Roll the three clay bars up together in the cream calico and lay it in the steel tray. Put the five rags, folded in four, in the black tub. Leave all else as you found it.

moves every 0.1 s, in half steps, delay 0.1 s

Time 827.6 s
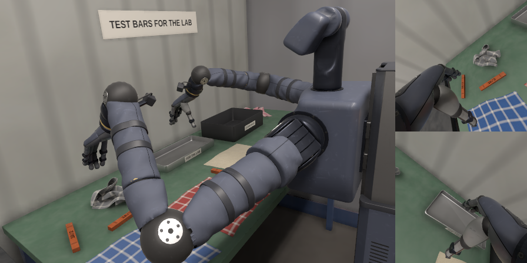C518 R478579532500600500419500559096t515488623i521606624m504606625r487607622l472604602e567550557 L439574422500600500580500441096t515512623i521394624m504394625r487393622l472396602e483577353

hold
R500496500 L500496500
R500486500e500488500 L500486500e500488500
R500474500e500474500 L500474500e502472499
R502462499e501460502 L503462500e502460499
R503454500e500454500 L503452500e500454500
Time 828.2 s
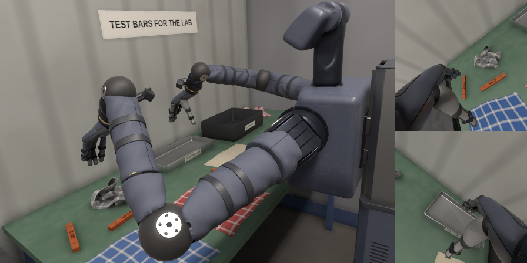C518 R478575532500600500419500559096t515488623i521606624m504606625r487607622l472604602e567547557 L439570422500600500580500441096t515512623i521394624m504394625r487393622l472396602e483575353

R501444502e500448500 L500444500e495450504
R500446500e499452498 L500446500e496454505
R500450500e499454498 L500452500e498456504
R500456500e500456500 L500456500e500456500
R500458500e500456500 L500458500e500456500
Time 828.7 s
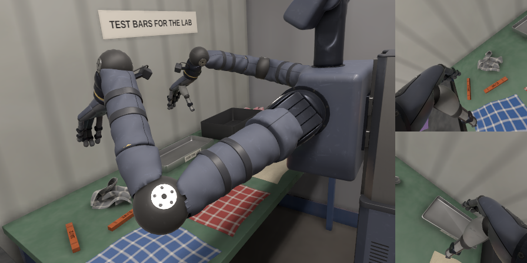C518 R478561532500600500419500559096t515488623i521606624m504606625r487607622l472604602e567534556 L439556422500600500580500441096t515512623i521394624m504394625r487393622l472396602e482562354

R500458500e500458500 L500458500e500458500
R500458500e500458500 L500458500e500458500
R500460500e501460502 L500460500e502458499
R502458499e501458502 L501456502e500456500
R503456500e501456502 L501454502e500454500
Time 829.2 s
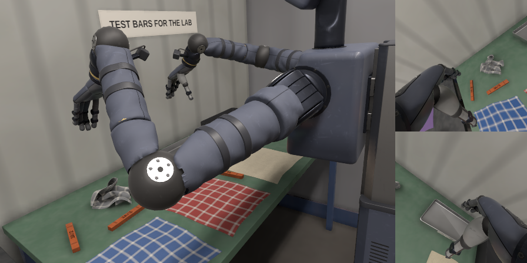C518 R478550532500600500419500559096t515488623i521606624m504606625r487607622l472604602e567522556 L439544422500600500580500441096t515512623i521394624m504394625r487393622l472396602e482550353

R501454502e500454500 L500454500e500454500
R500460500e500456500 L502460499e502456496
R500470500e500464500 L502470499e505462494
R500482500e501478502 L500482500e504476495
hold
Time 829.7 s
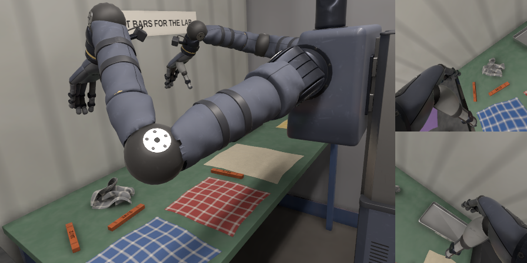C518 R478540532500600500419500559096t515488623i521606624m504606625r487607622l472604602e567511556 L439534422500600500580500441096t515512623i521394624m504394625r487393622l472396602e483539353

hold
hold
R500498497
R500502493496500501500
R498510484488498501500
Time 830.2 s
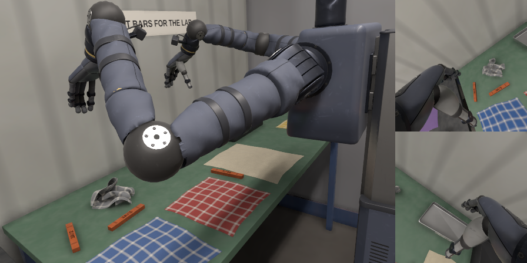C518 R478540531500600500419500559096t515488623i521606624m504606625r487607622l472604602e567510557 L439534423500600500580500441096t515512623i521394624m504394625r487393622l472396602e483538353

R496518475481496502500e504510505
R495522464472496503500e504510505
R495524454465496504500e504514505
R495524444457496502500e504520505
R495520436450498503500e504524505
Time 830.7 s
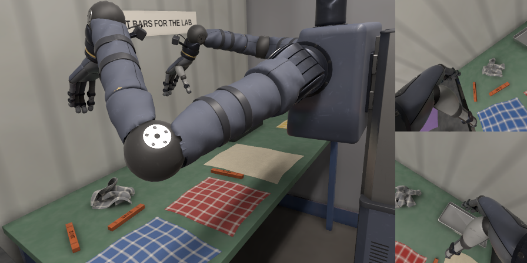C518 R477545521498597476417512555096t515488623i521606624m504606625r487607622l472604602e568513558 L439534422500600500580500441096t515512623i521394624m504394625r487393622l472396602e483537352

R497516430444500502500e509534508
R498510424437502502500e509536508 Le500500500
R498498421428506501500e512532509
R498486424422510499500e514536509
R496468431415514496500e512542506
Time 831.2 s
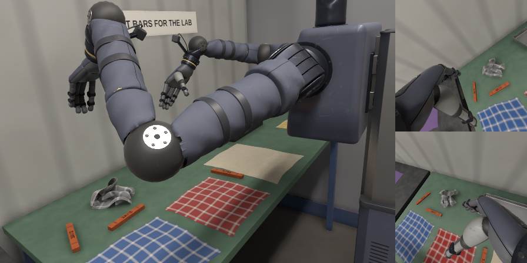C518 R476546499495567426418540541096t515488623i521606624m504606625r487607622l472604602e569521559 L439534422500600500580500441096t515512623i521394624m504394625r487393622l472396602e483537352

R493456440408518494500e515544506
R490442457404522492500e516546505
R488432477400526487500e519546506
R482426499397530482500e521546504
R478426524396532478500e521550502
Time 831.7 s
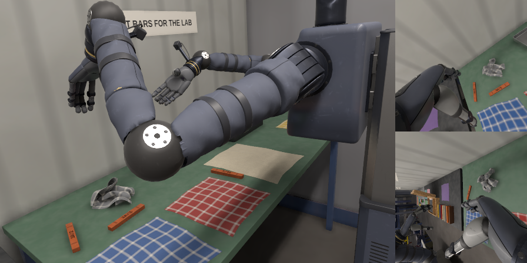C518 R472528486479488403428569507096t515488623i521606624m504606625r487607622l472604602e573532561 L439534422500600500580500441096t515512623i521394624m504394625r487393622l472396602e483537352

R474434549394532475500e520548500
R472448569393532470500e522546499
R472470586392534466500e520546497
R474494599391534461500e522546496
R478524604393532457500
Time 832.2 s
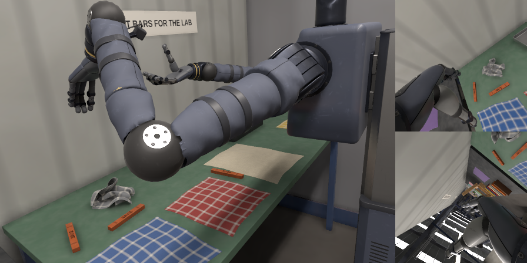C518 R463513505442427464442568455096t515488623i521606624m504606625r487607622l472604602e579544561 L439534422500600500580500441096t515512623i521394624m504394625r487393622l472396602e483537352

R483554600397530452500
R491582592402530449500e521540492
R503604578405530446500e523542490
R516624558408526444500e526540491
R529632538414524442500e524534492
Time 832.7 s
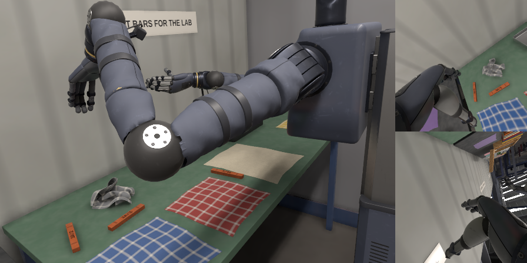C518 R460534533416467543448532421096t515488623i521606624m504606625r487607622l472604602e585555559 L439534423500600500580500441096t515512623i521394624m504394625r487393622l472396602e483537352

R542636516420522440500e523532490
R554634495424520439500e523530490
R566626478432516439500e523528490
R575614464437514440500e521526492
R582600453443510440500e521524492
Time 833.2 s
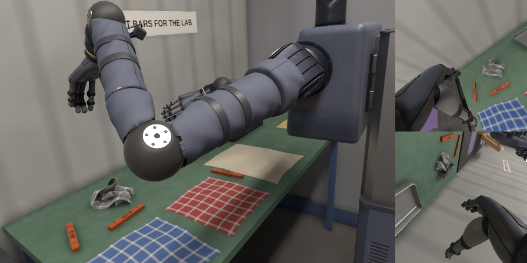C518 R475573534430550552442504418096t515488623i521606624m504606625r487607622l472604602e592564557 L439534422500600500580500441096t515512623i521394624m504394625r487393622l472396602e483537352

R584584449448508444500e518520491
R585568447453504448500e518518491
R583552448460502450500e517516492
R580538450466500455500e514514492
R572528456470498460500e514512495
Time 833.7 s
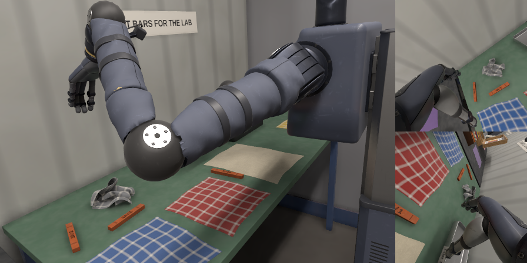C518 R499595518469592522439499421096t515488623i521606624m504606625r487607622l472604602e598569554 L439534423500600500580500441096t515512623i521394624m504394625r487393622l472396602e483537352

R564520462475498466500e511510494
R554512469481498472500e509508496
R545508474485498476500e505506496
R534504479488498481500e503504498
R523502488492498486500e503504498
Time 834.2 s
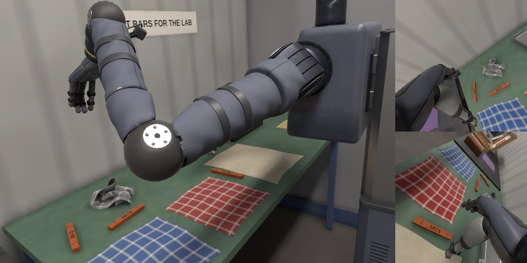C518 R516599508496600503440500420096t515488623i521606624m504606625r487607622l472604602e601572553 L439534422500600500580500441096t515512623i521394624m504394625r487393622l472396602e483537352

R511502494495498494500
hold
R500500500
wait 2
R501502502t500505501i500495501m500494500r500494500l500496502 L499520506t500495501i500505501m500506500r500506500l500504502
R501506502t500512501i500488501m500488500r500488500l500491505 L496540515t500489501i500512501m500512500r500512500l500509505
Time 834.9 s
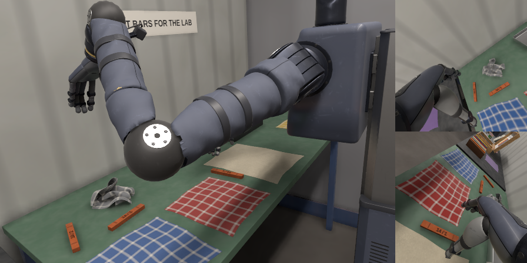C518 R518600507500600500441500419096t515488623i521606624m504606625r487607622l472604602e602573553 L439534422500600500580500441096t515512623i521394624m504394625r487393622l472396602e483537352

R501508502500498500500t500512501i500487501m500488500r500488500 L494554522t500488501i500513501m500512500r500512500
R500510500t500512500i500489500m500488500r500488500l501494503 L494560525500498500500t500487500i500511500m500512500r500512500l501506503
R500512500500498500500t500512500i500489500m500488500r500488500l501491503 L493568528t500488500i500511500m500512500r500512500l501509503
R501512502t500512500i500489500m500488500r500488500l501490502 L493574530t500488500i500511500m500512500r500512500l501510502
R501512502500498500500t500512500i500489500m500488500r500488500l500489501 L493578530t500488500i500511500m500512500r500512500l500511501
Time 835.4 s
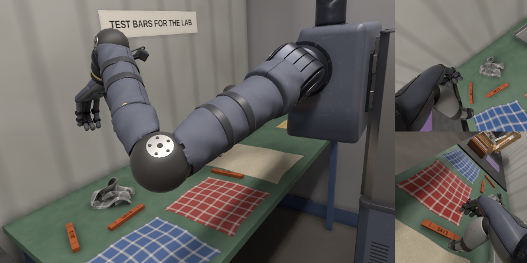C518 R518602507500600500442500419067t515506624i521587626m504588625r488588622l473593608e602573552 L437548428500600500581500441067t515494624i521413626m504412625r488412622l473407608e485543352

R501512502500496500500t500511500i500490500m500489500r500490500l500488500 L492582533500498500500t500498500i500501500m500501500r500505500l500507500
R500512500t500507499i500496499m500498499r500495500l500493500 L492584533t501486498i500507499m500503499r500505500l500507500
R500514500500498500500t500499500i500497500m500498500r500497500l500498500 L491586532t500497500i500505500m500505500r500503500l500505500
R501516502t500502500i500497500m500498500l500498500 L493584530501498502500t500497500m500505500r500503500
R503516500500498500500t501515497i500490498m500494499 L493582528t500499500m500500501
